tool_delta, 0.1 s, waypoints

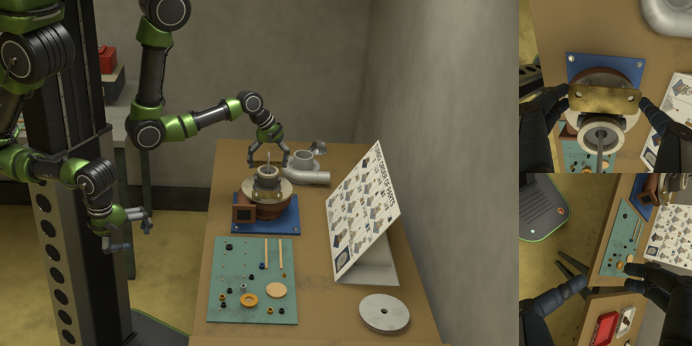R -274 962 1193, 55 77 33, 67 -64 37, 46, tips 0 -32 130, 12 31 131, -12 31 131. L 72 1021 1696, 0 100 0, 100 0 -1, 95, tips 0 55 145, 12 -57 147, -12 -57 147. Base. Camera 1184, 2 53 85, 100 -4 0

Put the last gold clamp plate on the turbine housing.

R500500500501500500501t500500500i500500500m500500500 L499500515501499499486t500488501i500511501m500511501 B500500500
